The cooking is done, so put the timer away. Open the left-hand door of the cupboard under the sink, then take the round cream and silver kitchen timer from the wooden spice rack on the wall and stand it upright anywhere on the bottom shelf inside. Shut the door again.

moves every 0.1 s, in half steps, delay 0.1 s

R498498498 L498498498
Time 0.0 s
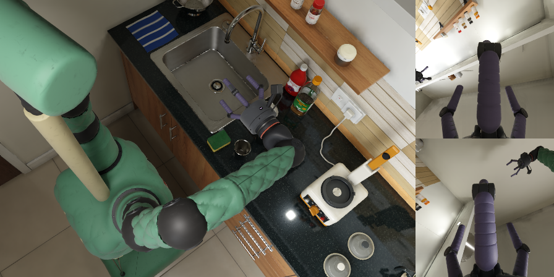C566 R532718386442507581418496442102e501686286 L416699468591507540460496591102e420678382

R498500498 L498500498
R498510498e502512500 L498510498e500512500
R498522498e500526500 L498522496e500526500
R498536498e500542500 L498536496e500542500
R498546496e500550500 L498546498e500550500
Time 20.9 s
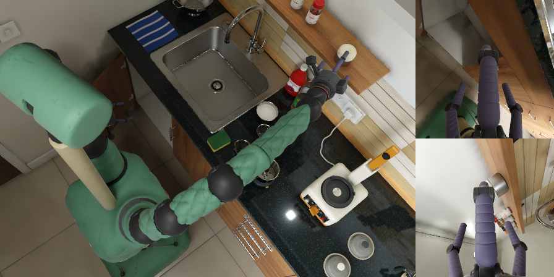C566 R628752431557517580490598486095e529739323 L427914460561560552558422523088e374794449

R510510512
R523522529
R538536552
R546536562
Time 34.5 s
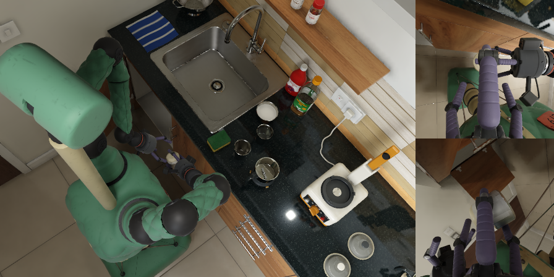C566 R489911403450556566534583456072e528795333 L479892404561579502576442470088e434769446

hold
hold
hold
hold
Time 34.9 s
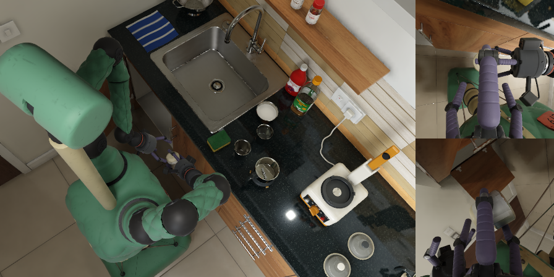C566 R489911403450556566534583456072e528795333 L479892404561579502576442470088e434769446

hold
L512516500
L526534503
L542554504
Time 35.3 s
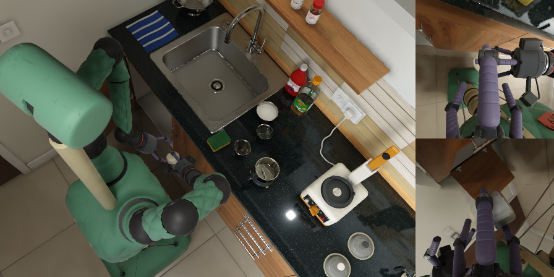C566 R489911403450556566534583456072e528795333 L479893404561579502576442470088e434769446

L548562502
L548560502
L542552500
L534544499
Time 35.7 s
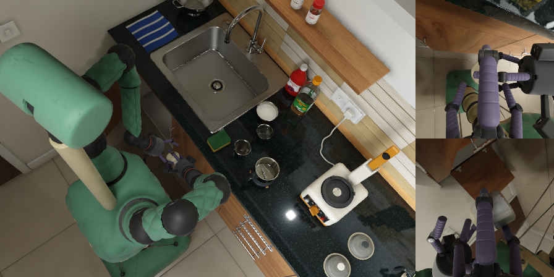C566 R489911403450556566534583455072e528795333 L487904405561579502576442470088e444780446

L528538499
L518524499
hold
hold
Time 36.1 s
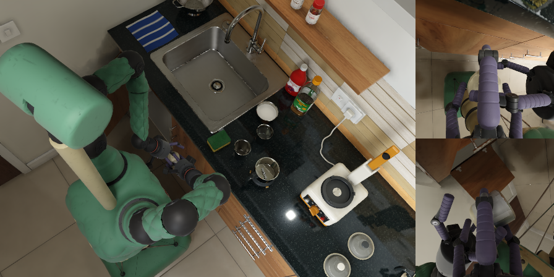C566 R489911403450556566534583456072e528795333 L493911405561579502576442470088e451787446

hold
hold
hold
L500496498500500500460
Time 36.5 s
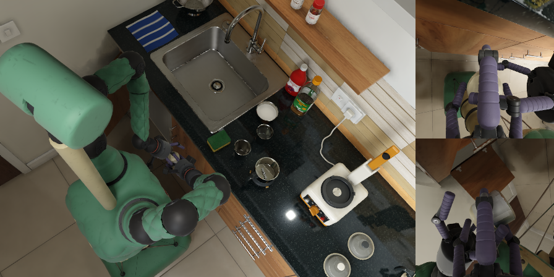C566 R489911403450556566534583456072e528795333 L493911405561579502576442470088e451787445

L500496498500500500460
L498496498500500500460
L498498498
L498498500500500500460
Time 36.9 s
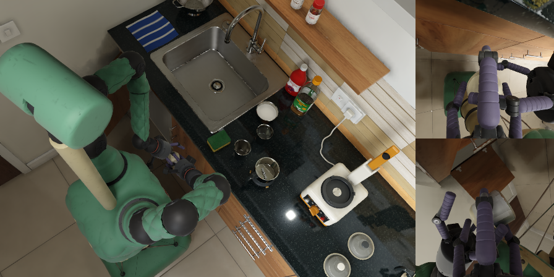C566 R489911403450556566534583456072e528795333 L493911405561579502576442471079e451787445

L500498500500500500490
L500498500500500500490
L500498498500500500490
hold
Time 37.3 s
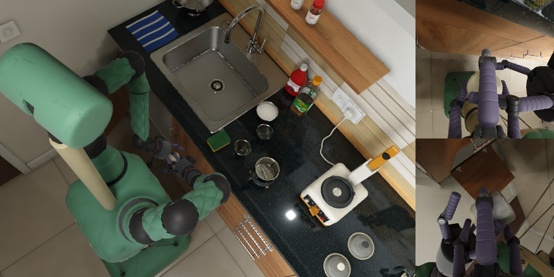C566 R489911403450556566533583455072e528795333 L493911405561579502576442471072e451787445

hold
hold
hold
hold
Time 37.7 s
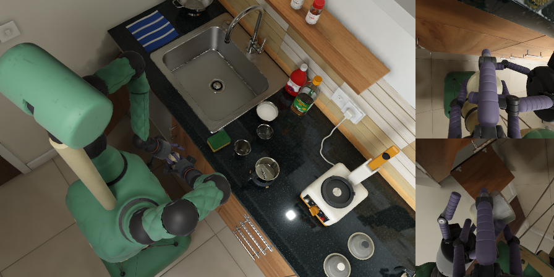C566 R489911403450556566534583455072e528795333 L493911405561579502576442471072e451787445

hold
hold
hold
hold
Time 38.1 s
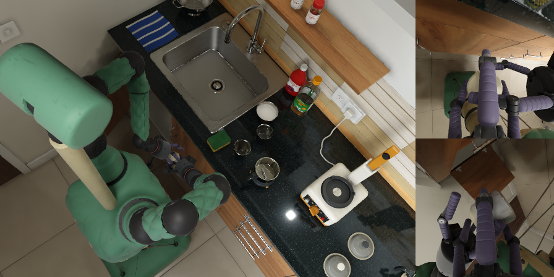C566 R489911403450556566534583456072e528795333 L493911405561579502576442471072e451787445

hold
hold
hold
hold
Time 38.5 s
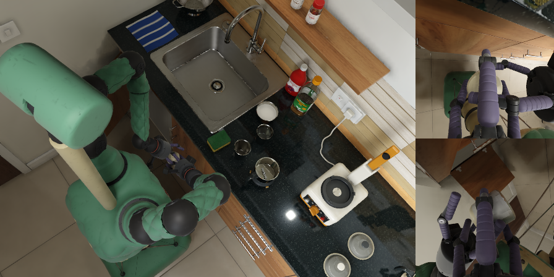C566 R489911403450556566534583456072e528795333 L493911405561579502576442471072e451787445

hold
hold
hold
hold
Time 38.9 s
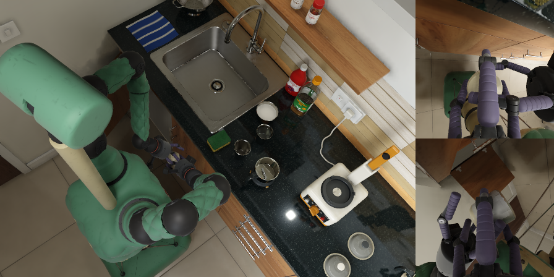C566 R489911403450556566534583456072e528795333 L493911405561579502576442471072e451787445

hold
hold
hold
hold
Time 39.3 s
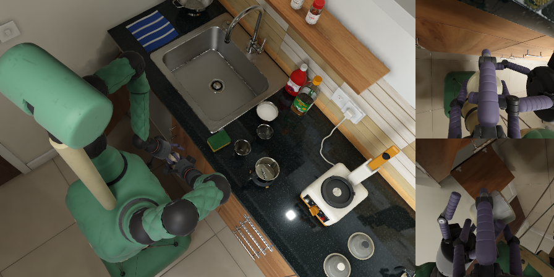C566 R489911403450556566534583456072e528795333 L493911405561579502576442471072e451787445

hold
hold
hold
hold
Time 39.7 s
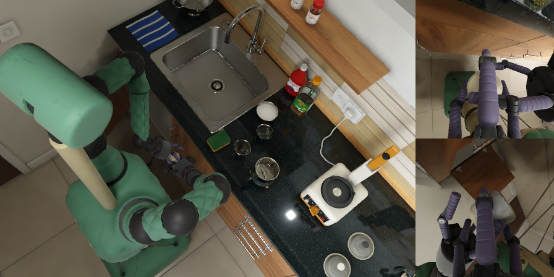C566 R489911403450556566534583456072e528795333 L493911405561579502576442471072e451787445

hold
hold
hold
hold
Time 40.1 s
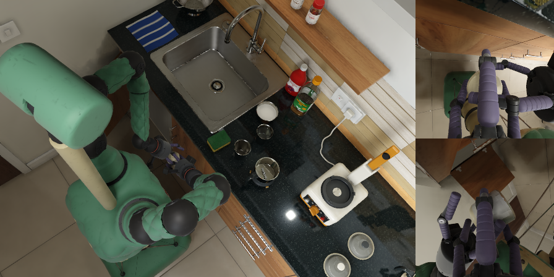C566 R489911403450556566534583456072e528795333 L493911405561579502576442471072e451787445

hold
hold
hold
R498496498500500500512
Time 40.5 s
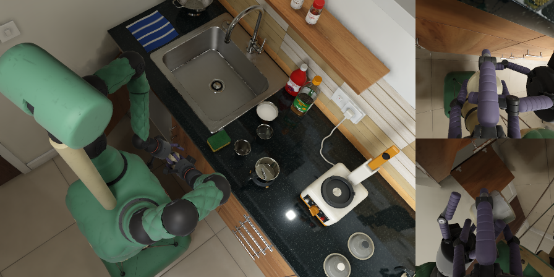C566 R489911403450556566534583456072e528795333 L493911405561579502576442471072e451787445

hold
hold
hold
R500496496 L498496498
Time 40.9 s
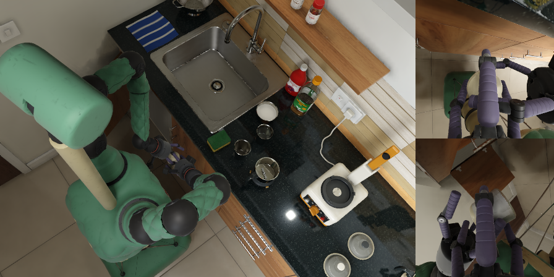C566 R488911403450556566534583456084e528795333 L493911405561579502576442471072e451787445

R511486484
R523472469
R540456446500502500500
R553444428500504500500 L498496500
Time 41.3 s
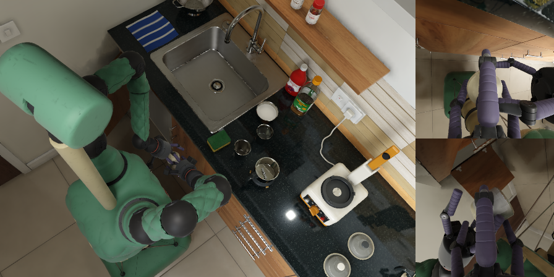C566 R490909401450556566534583456084e529793331 L493911405561579502576442471072e451787445

R557452420496516500500 L490482512502498500500
R555470424494530500500 L479466527506496502500
R547490432492540500500e495478426 L464444547510494502500e455440512
R542498440492542500500e496488436 L452428562512492502500
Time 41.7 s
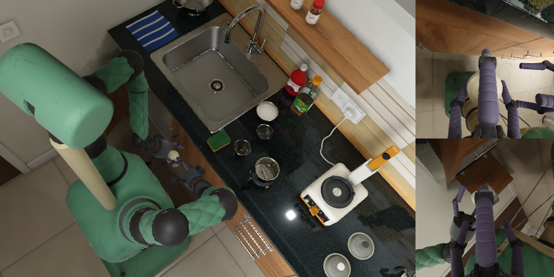C566 R500901388457557570530582451084e531784317 L492909407561579504576443471072e449784446

R542502442490544500500e496488442 L445418572514490501500
R542504444490544500500e494488446 L443414578518490501500
R540504442490544500500e498494450 L441416580520488503500
R540504442490544498500e498490452 L439418584522486503500
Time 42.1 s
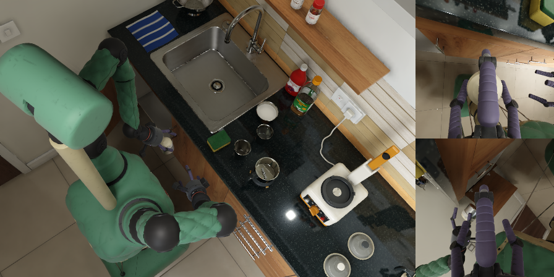C566 R508902377476561576515579441084e530781305 L483896419560579513579446470072e435769447

R542504442490544498500e492492456 L436434592522484505500
R542506440490544498500e490492456 L430456595522482507500
R542502440492544498500e490496458 L430492597516482511500
R542504440492546500500e489498462 L432530593512484512500
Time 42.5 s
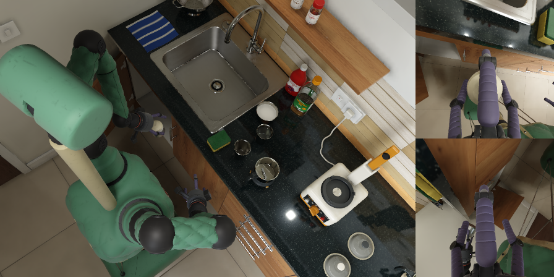C566 R516903367498565576499576435084e529780296 L472884435556578529583452471072e420755442

R542504442492544500500e493496466 L445566584505488514500
R540504444490542500500e495496474 L453590570501492514500
R534502451492536500500e495494480 L462606557497496514500
R526500461494530498500 L468612547498498512500
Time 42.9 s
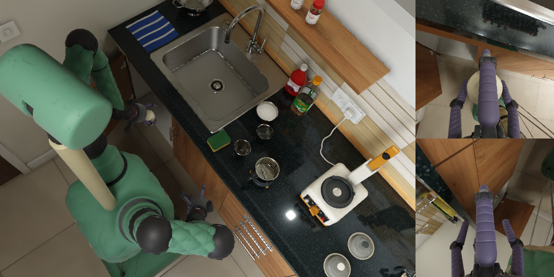C566 R523904356518569570481573434084e528779290 L461894451547580536588460475072e414762447

R515500475496518498500 L470614541498500512500
L472614539498500512500
L472614539500500510500
L472614539502502510500
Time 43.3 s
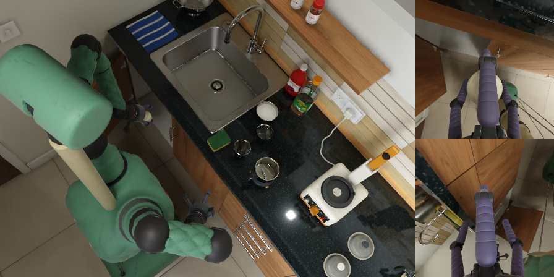C566 R527904351528570565472571435084e526779288 L456915459541584535591466476072e413780456

L472612539504502510500
L474608539504502510500
L479594531504502510500
L481574523504502508500
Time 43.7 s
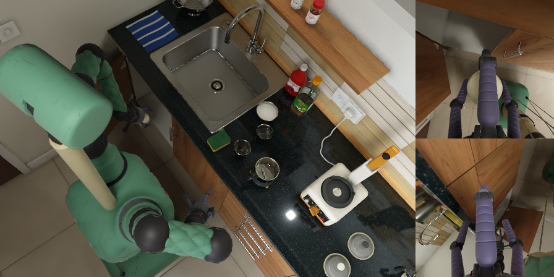C566 R527904351528571565472571435084e526779288 L452936467537586536592471474072e411800460

L487542514
L494516506
hold
hold
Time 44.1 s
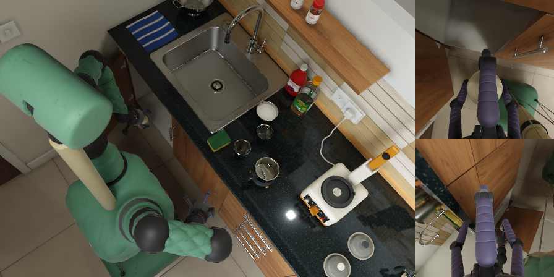C566 R527904351528571565473571435084e526779288 L449946470534586537593475473072e411809461

hold
hold
hold
R500496500
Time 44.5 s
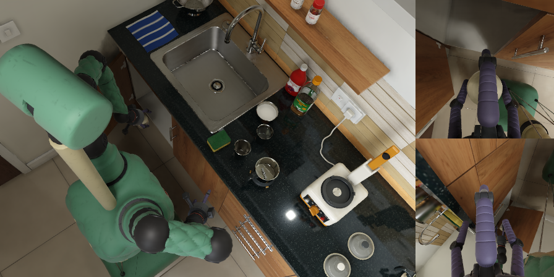C566 R527904351528571565473571435084e526779288 L449946470534586537593475473072e411809461

hold
hold
R498498498
hold
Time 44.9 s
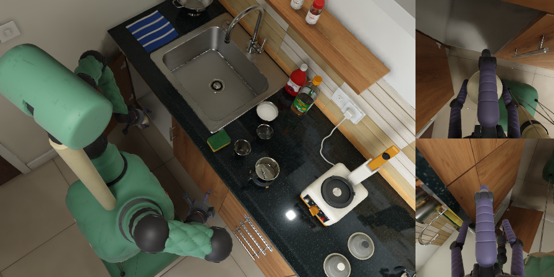C566 R527904352528571565473571435084e526779288 L449946470534586537593475473072e411809461

hold
L498498498
R500504498 L498502498
R500512498e502514502 L498510498e500514502
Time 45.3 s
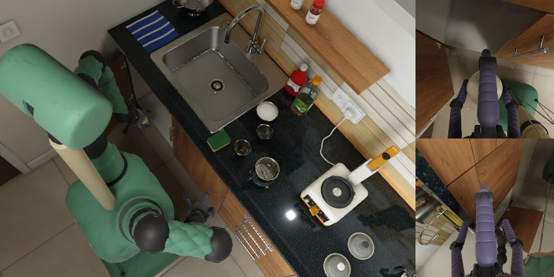C566 R527904352528571565473571435084e526779288 L449946470534586537593475473072e411809461

R500520498e502524502 L500518498e500520504
R498530498e502532500 L500528498e502532500
R498538498e500540502 L500536498e500538500
R500544498e500546502 L500542498e500544500
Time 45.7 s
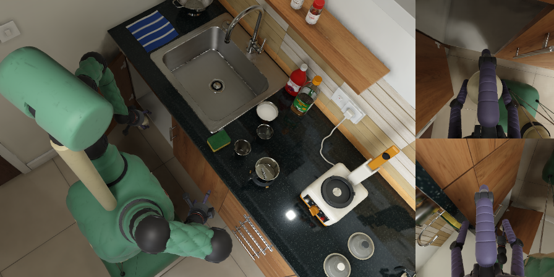C566 R527908352528571565472571435084e526783288 L449950470534586537593475473072e411813461

R500552498e502556502 L500552498e500554502
R498560498e502564502 L500560498e502562500
R500556498e504560502 L498554498e500558500
R500548498e502550502 L498544498e500548500
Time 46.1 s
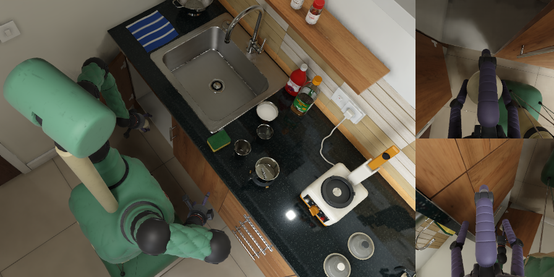C566 R527917352528571565473571435084e526792288 L449960470534586537593475473072e411823461

R498540498e502542502 L498536500e500540500
R498542498e500544502 L500540498e502542500
R498538498e502540502 L500538498e500540502
R500542498e500544502 L500542498e500544502
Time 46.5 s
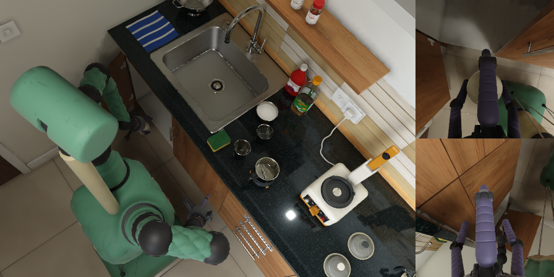C566 R527926352528571565472571435084e527801288 L449968470534586537593475473072e411831461

R500546498e500548502 L500544498e500548500
R500550498e500552502 L500548498e500552498
R498552498e502554500 L498550498e500552500
R500546498e502548500 L498544500e500546500
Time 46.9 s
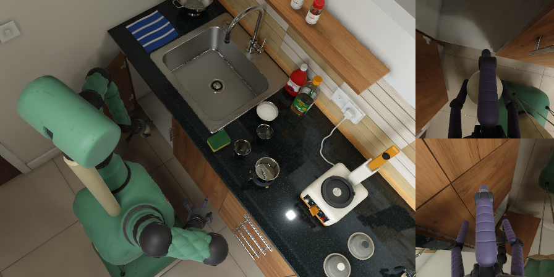C566 R527935352528571565473571435084e527809288 L449977470534586537593475473072e411840461

R498540498e500542500 L498538500e500540500
R500536498e500538502 L500534498e500536502
R500542498e500544502 L500540498e500542502
R500548498e502550502 L500546498e500550502
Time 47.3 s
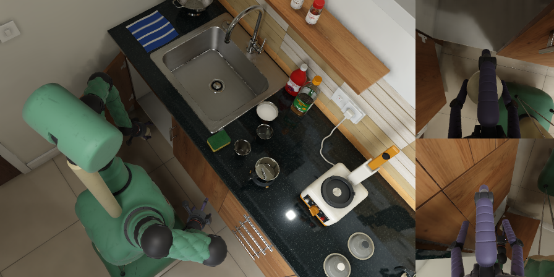C566 R527943352528571565472571435084e527818288 L449985470534586537593475473072e411848461

R500552498e502554500 L500550498e500554498
R498552498e502556500 L500552498e500554498
R498552498e500556500 L500552498e500554500
R498552498e500554502 L498550500e500554500
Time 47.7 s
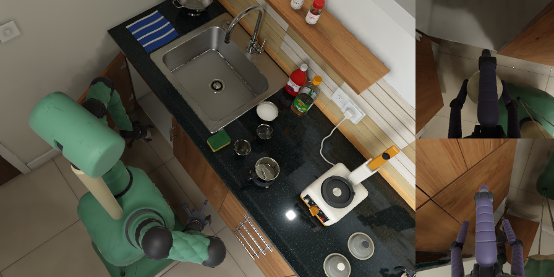C566 R527952352528571565473571435084e527827288 L449995470534586537593475473072e411858461

R500546498e500548500 L498542500e500546500
R500544498e502548500 L498542498e500546500
R500546498e500548502 L500544498e500546502
R500550498e500552502 L500548498e500552502
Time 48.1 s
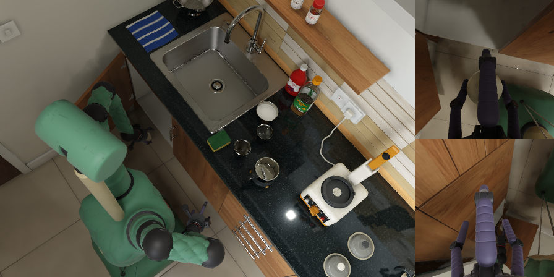C566 R527961352528571565473571435084e527836288 L449999470534586537593475473072e411867461

R500552498e500554502 L500550500e500552502
R500550498e500554502 L500550498e500552500
R498550498e500554502 L500550498e500552500
R498552500e500554502 L500550498e502554498
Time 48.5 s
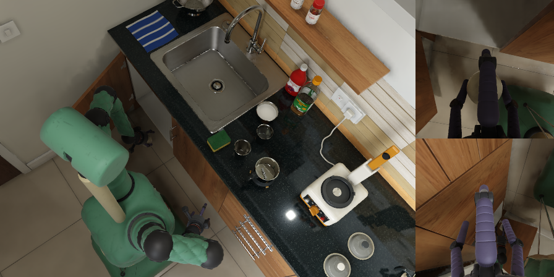C566 R527971352528571565473571435084e527846288 L449999470534586537593475473072e411876461

R498548500e502550502 L500546500e500548500
R500546498e500550500 L498544498e500548498
R500542498e500546500 L498540498e500546500
R500538498e498542500 L498536498e500540500
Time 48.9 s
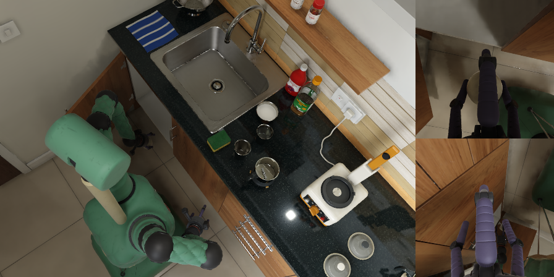C566 R527980352528571565473571435084e527855288 L449999470534586537593475473072e411885461

R500530498e498532502 L500528500e500532502
R500522498 L500520500
Re500514502 Le500512502
hold
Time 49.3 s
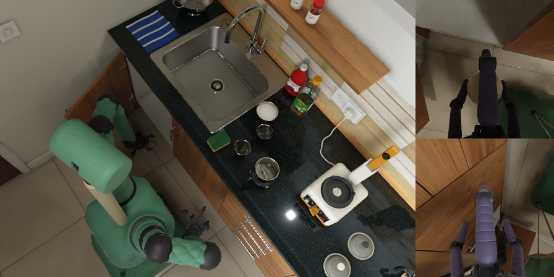C566 R527986352528571565473571435084e526861288 L449999470534586537593475473072e411892461

hold
hold
hold
hold
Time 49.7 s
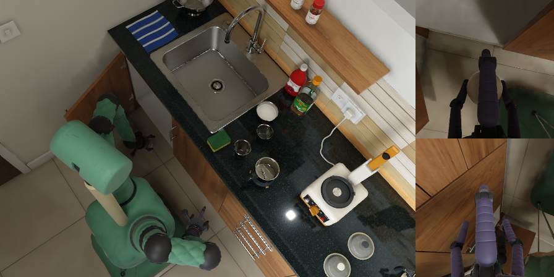C566 R527987352528571565473571435084e526861288 L449999470534586537593475473072e411892461

Le502502490
hold
Le503500480
L504502504
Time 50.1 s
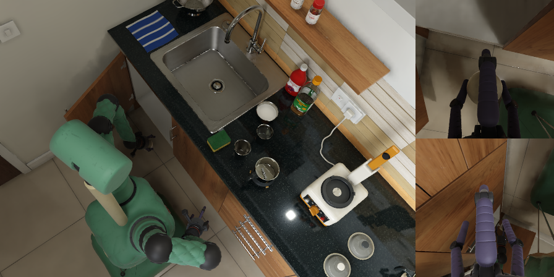C566 R527987352528571565473571435084e526861288 L449999470534586537593475473072e411892460

L517510517
L535526533
L554540552500498500500
L567550567
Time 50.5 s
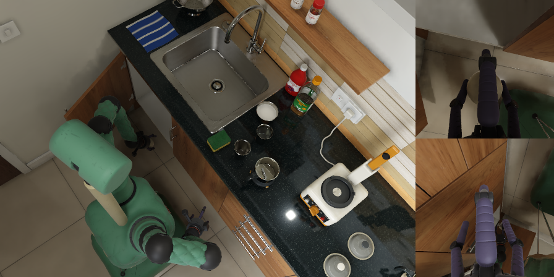C566 R527987352528571565473571435084e527862288 L452999473534586537593475473072e414894459

L575556571500496500500
L575558573
L577558573500496500500
L577558575
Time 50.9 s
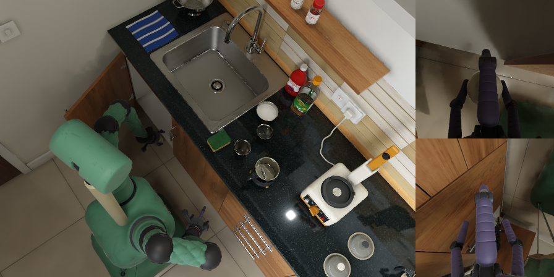C566 R527987352528571565473571435084e527862288 L465999485534587537593475475072e425905460

L577558575500496500500
L573558571
L567560567
L560560558502498502500e547594472
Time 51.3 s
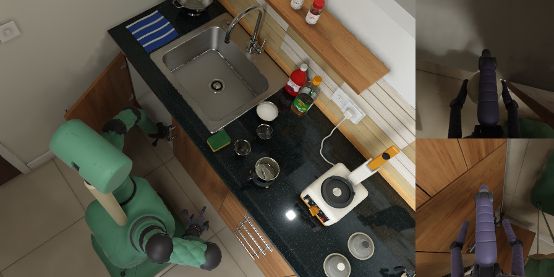C566 R527987352528571565472571435084e527862288 L479999499533587538594474477072e435919458

L554560552
L544554542
R500498500 L531542531
L519532523
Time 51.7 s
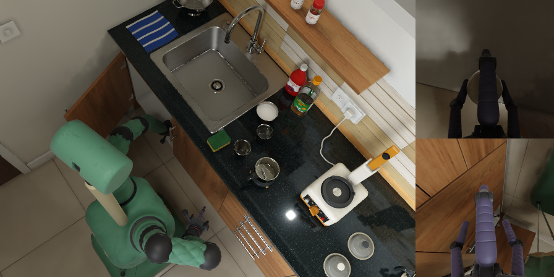C566 R527987352528571565472571435084e526861288 L489999509532587538594475478072e443936452

L511526514
R500498498 L506520506500500498500
L502514502
L498508502
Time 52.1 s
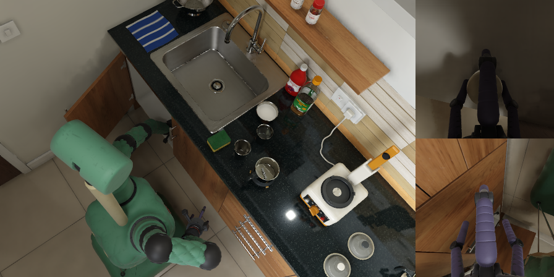C566 R527987352528571565473571435084e526862288 L492999512532587538594475478072e446945449

L496504502e499518486
L496502500500500500500
hold
hold
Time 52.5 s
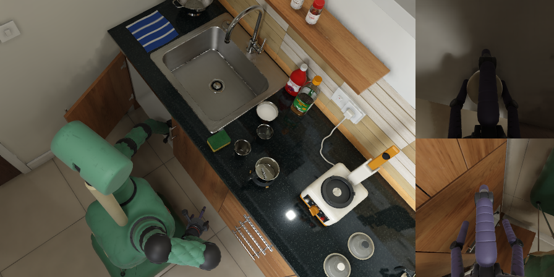C566 R527987352528571565473571435084e526861288 L492999512533587538594474477072e446946449

L496502496
hold
hold
hold
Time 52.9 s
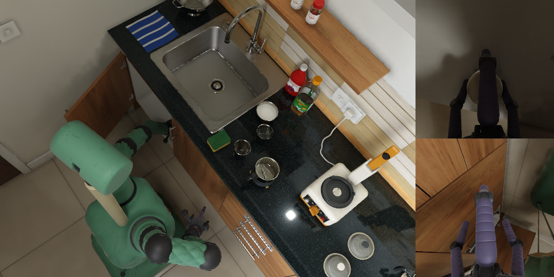C566 R527987352528571565472571435084e526862288 L492999513532587538594475478072e446948448

L500496498
hold
hold
hold
